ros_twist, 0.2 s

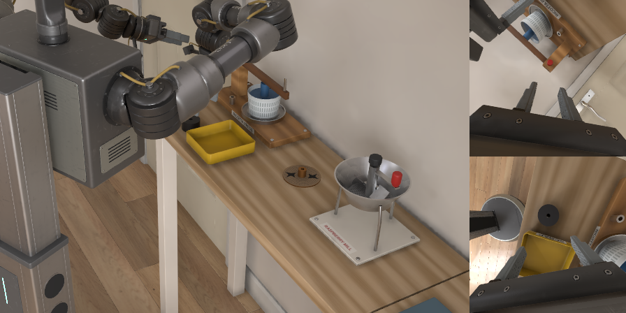R 516 -61 103, -1 11 -99, 100 9 0, 88. L 612 98 217, 74 -56 -36, 36 79 -50, 42. Base. Camera -936 -1132 1114, 70 46 -55, 57 -82 3

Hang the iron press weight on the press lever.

right_twist: {linear: {x: 0.017, y: 0.111, z: -0.061}, angular: {x: 0.05, y: 0.02, z: -0.81}}
right_gripper: {position: 0.088}
left_twist: {linear: {x: 0.000, y: 0.000, z: 0.000}, angular: {x: 0.00, y: 0.00, z: 0.00}}
left_gripper: {position: 0.042}
cmd_vel: {linear: {x: 0.000, y: 0.000}, angular: {z: 0.00}}
